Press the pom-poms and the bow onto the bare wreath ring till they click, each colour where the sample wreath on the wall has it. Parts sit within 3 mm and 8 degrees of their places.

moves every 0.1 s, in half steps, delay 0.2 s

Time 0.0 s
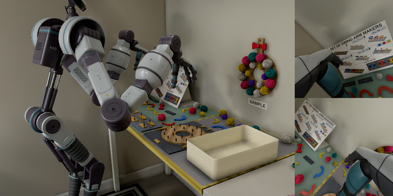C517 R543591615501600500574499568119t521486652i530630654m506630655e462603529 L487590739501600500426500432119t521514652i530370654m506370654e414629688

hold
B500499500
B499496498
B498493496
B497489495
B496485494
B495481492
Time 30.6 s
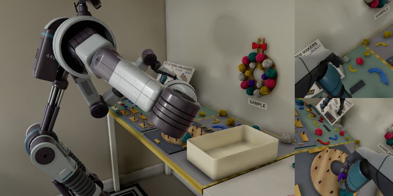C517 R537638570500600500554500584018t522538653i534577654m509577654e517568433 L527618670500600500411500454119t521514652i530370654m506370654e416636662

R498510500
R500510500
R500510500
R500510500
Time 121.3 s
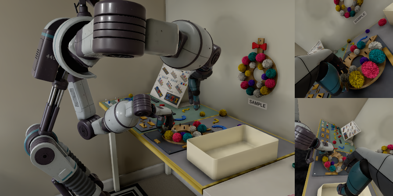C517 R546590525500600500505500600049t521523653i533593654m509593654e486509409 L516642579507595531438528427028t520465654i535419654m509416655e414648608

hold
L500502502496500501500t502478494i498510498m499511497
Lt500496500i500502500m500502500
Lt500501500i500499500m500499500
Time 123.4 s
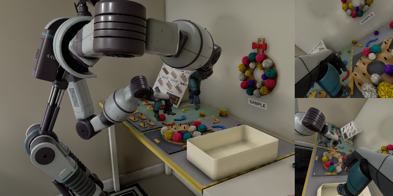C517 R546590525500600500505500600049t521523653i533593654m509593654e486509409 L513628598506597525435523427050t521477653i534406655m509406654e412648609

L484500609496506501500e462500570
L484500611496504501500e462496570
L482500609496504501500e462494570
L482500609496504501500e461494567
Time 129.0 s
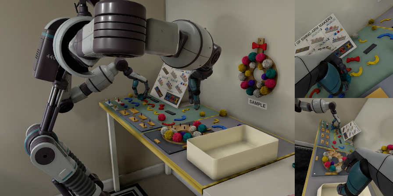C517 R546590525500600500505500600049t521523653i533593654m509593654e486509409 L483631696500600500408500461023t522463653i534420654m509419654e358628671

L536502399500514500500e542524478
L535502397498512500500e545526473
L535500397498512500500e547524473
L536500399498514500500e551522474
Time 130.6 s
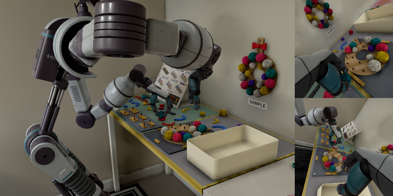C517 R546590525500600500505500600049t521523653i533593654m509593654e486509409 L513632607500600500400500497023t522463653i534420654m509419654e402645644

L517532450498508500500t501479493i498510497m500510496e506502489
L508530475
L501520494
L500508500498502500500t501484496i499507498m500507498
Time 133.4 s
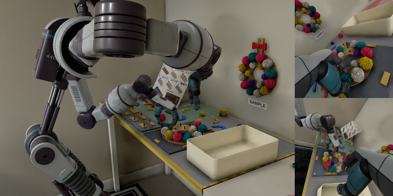C517 R546590525500600500505500600049t521523653i533593654m509593654e486509409 L519642593501600500400501505028t520466653i534418654m508417655e405646642

hold
L500500500
hold
hold
hold
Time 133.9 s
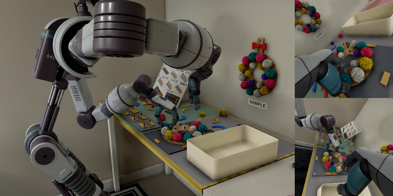C517 R546590525500600500505500600049t521523653i533593654m509593654e486509409 L519642593501600500400501505028t520466653i534418654m508417655e405645642

Lt503472491i498513496m500513495
Lt501489498i499505499m500505499
Lt500501500i500499500m500499500
hold
Li500499500m500499500
Lt500500499
Lt500502500i500498500m500498500
Lt501507500i500494500m500493500
Li499492499m501492499
Lt501504500i500496500m501496500
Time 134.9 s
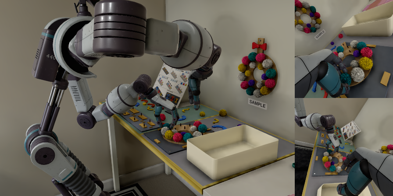C517 R546590525500600500505500600049t521523653i533593654m509593654e486509409 L519642593501600500400501505034t520469653i534416655m508414655e405645642

Lt501500500m501501500
L500486500t500499500i500501500
L500470500502500502500m500502500
L512454513m500501500e544490514
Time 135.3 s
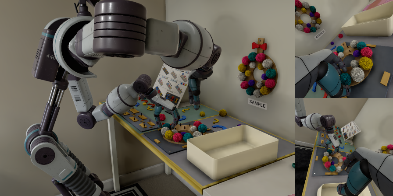C517 R546590525500600500505500600049t521523653i533593654m509593654e486509409 L519642593501600500400501505045t521475653i534409655m509408655e405645642

L529450529t500499500i500501500m500502500e563476551
L548464551i500499500m500501500e560470564
L563482569t500493499i500503500m500503499e548474551
L571494577t500499500i500501500m500501500e539478539
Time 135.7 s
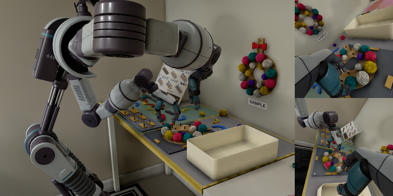C517 R546590525500600500505500600049t521523653i533593654m509593654e486509409 L521633595500600501400500505043t521474653i534410654m509410655e413643646

L571498577i500499500
L571500577t501492499i500503500m500504499
L571500577t500499500i500501500m500501500
L571500577t500499500m500501500
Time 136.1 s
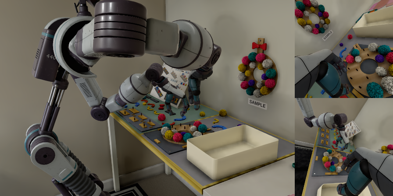C517 R546590525500600500505500600049t521523653i533593654m509593654e486509409 L535631611499600500400499505039t521471653i534411654m509412654e423637656

L571500577t499504500i500501500
L570500575t500502500i500501500m500499500
L570500575
L571500577
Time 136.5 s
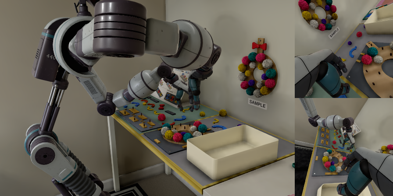C517 R546590525500600500505500600049t521523653i533593654m509593654e486509409 L551631627499600500400499505035t522469653i534413654m509414654e431632662

L569500577
L565504569
L556506561500498498500
L542510544
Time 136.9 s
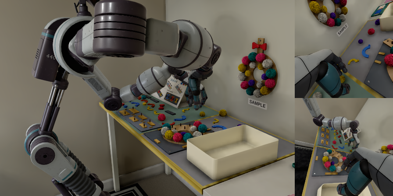C517 R546590525500600500505500600049t521523653i533593654m509593654e486509409 L566631643499600500400499505036t522470653i534414654m509413654e440626667

L527512528
L512510513
hold
hold
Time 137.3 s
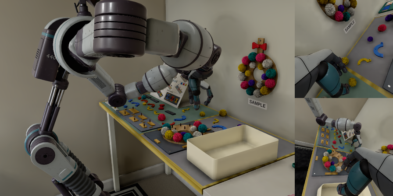C517 R546590525500600500505500600049t521523653i533593654m509593654e486509409 L576633653499600500400499505036t522470653i534414654m509413654e446621669

L500518492
L503538486t500499500i500501500m500501500
L503556486t500496500i500504500m500504500
L502562490m500504500
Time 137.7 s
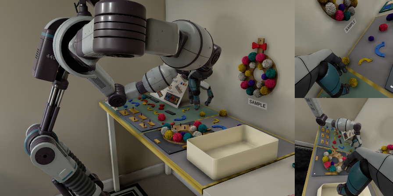C517 R546590525500600500505500600049t521523653i533593654m509593654e486509409 L576635653500600500400500505036t522470653i534414654m509413654e445622669

L499556496t500497500i500504500m500504500
L498538500t500497500i500504500m500504500
L500516500i500504500m500504500
L498508500t500497500i500504500m500504500
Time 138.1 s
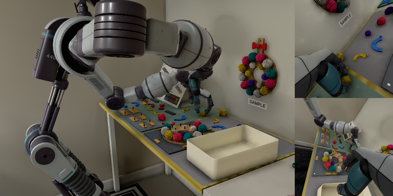C517 R546590525500600500505500600049t521523653i533593654m509593654e486509409 L577647651499600500400499505028t522466653i534418654m509417654e443625666

Lt500502500i500499500m500505500
Lt500499500i500501500m500501500
Lt500494499i499502499m500501499
Lt500492498i499503499
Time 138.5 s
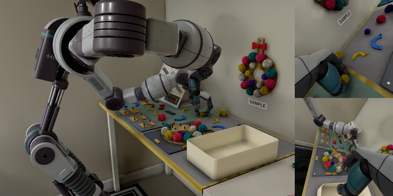C517 R546590525500600500505500600049t521523653i533593654m509593654e486509409 L577649651500600500400500505024t522465653i534421655m509421655e442626665

L500498500t500496499i500501499m500500499
L502482500m500501499
L500462498t500496499i500503499m500502499
L495440485m500503499
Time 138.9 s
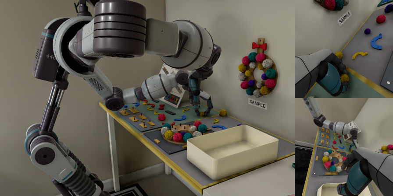C517 R546590525500600500505500600049t521523653i533593654m509593654e486509409 L576649651500600500400500505022t522463653i533421654m509421654e442626665

L491428467t500495499
L482434441
L475454417t500493499i499503500
L470478403m500503499e501514476
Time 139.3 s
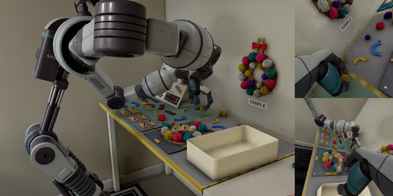C517 R546590525500600500505500600049t521523653i533593654m509593654e486509409 L575638648500600500400500505021t522463653i534422654m509421654e444624666

L469490399t500493498i499504499e498504498
L467500399t500492498i500505499m500505499e497504495
L467500399e501500496
L467500397e505500495
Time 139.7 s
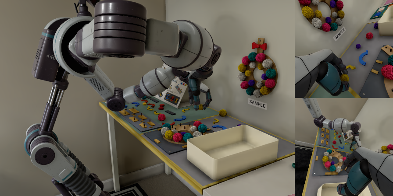C517 R546590525500600500505500600049t521523653i533593654m509593654e486509409 L569631628500600500400500504020t522462653i533422654m509421654e445626662

L467500399t501492498i499505499e512494501
L467502397e517494496
L469500399e515502477
L467504399e512514455
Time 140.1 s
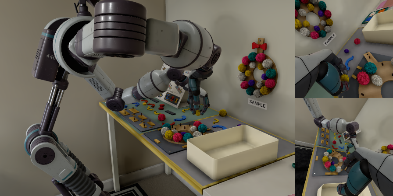C517 R546590525500600500505500600049t521523653i533593654m509593654e486509409 L562631606500600501400500504019t522462653i534423654m509422654e446626661

L468508401
L471520410
L475528425
L484536453
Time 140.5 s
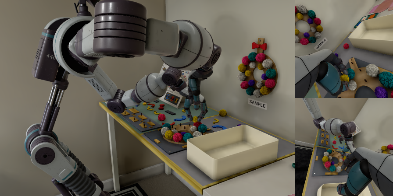C517 R546590525500600500505500600049t521523653i533593654m509593654e486509409 L555632585500600500400500504019t522462653i533423654m509423654e449628653

L493532478
L499520496
L500508500
hold
